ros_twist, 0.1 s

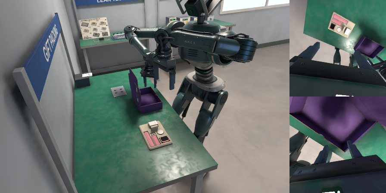R 315 -134 94, 0 0 -100, 64 -77 0, 60. L 456 228 319, 0 0 -100, 0 -100 0, 110. Base. Camera 896 856 718, -40 -75 -53, -86 50 -6

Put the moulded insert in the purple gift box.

right_twist: {linear: {x: 0.000, y: 0.000, z: 0.000}, angular: {x: 0.00, y: 0.00, z: 0.00}}
right_gripper: {position: 0.060}
left_twist: {linear: {x: 0.000, y: 0.000, z: 0.000}, angular: {x: 0.00, y: 0.00, z: 0.00}}
left_gripper: {position: 0.110}
cmd_vel: {linear: {x: -0.053, y: -0.044}, angular: {z: -0.43}}
